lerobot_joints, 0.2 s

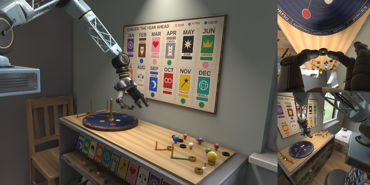R joints -29 56 -38 101 19 35 -1, 726 -72 1018, -3 -34 -94, 98 -17 3, 23, tips 0 -26 158, 30 102 173, 0 20 160, -30 102 173. Torso joints 717. Camera -181 -782 1301, 80 58 -16, 59 -80 5
{"j1.pos": -29.1, "j2.pos": 56.1, "j3.pos": -37.5, "j4.pos": 100.9, "j5.pos": 18.6, "j6.pos": 34.7, "j7.pos": -0.8, "grip.pos": 15, "thumb_x.pos": 0.0, "thumb_y.pos": -25.9, "thumb_z.pos": 158.1, "index_x.pos": 30.3, "index_y.pos": 101.8, "index_z.pos": 172.9, "middle_x.pos": 0.0, "middle_y.pos": 20.5, "middle_z.pos": 160.4, "ring_x.pos": -30.3, "ring_y.pos": 102.2, "ring_z.pos": 172.7, "t1.pos": 716.6}

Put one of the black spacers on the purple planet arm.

{"j1.pos": -34.5, "j2.pos": 56.0, "j3.pos": -40.0, "j4.pos": 98.9, "j5.pos": 20.0, "j6.pos": 40.2, "j7.pos": 4.2, "grip.pos": 5, "thumb_x.pos": 0.0, "thumb_y.pos": -21.7, "thumb_z.pos": 156.0, "index_x.pos": 30.3, "index_y.pos": 95.8, "index_z.pos": 175.9, "middle_x.pos": 0.0, "middle_y.pos": 13.7, "middle_z.pos": 157.5, "ring_x.pos": -30.3, "ring_y.pos": 96.2, "ring_z.pos": 175.7, "t1.pos": 716.0}
